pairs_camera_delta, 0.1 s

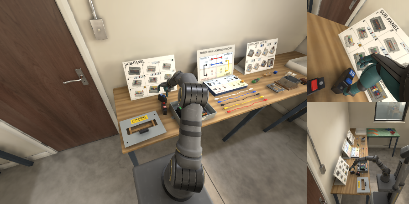R 72 -69 857, 0 68 73, -69 -53 49, 72, tips 13 -3 104, 18 82 105, 3 82 105. Base. Camera 681, 0 -68 -74

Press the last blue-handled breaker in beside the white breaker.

position x=+1 y=+4 z=+5 rotation rx=+0.0 ry=+0.2 rz=+0.1 grip=-1 thumb thumb_x=+0 thumb_y=+0 thumb_z=+0 index index_x=+0 index_y=+1 index_z=+0 middle middle_x=+0 middle_y=+0 middle_z=+0 | base forward=+0 left=+0 turn_left=+0.0
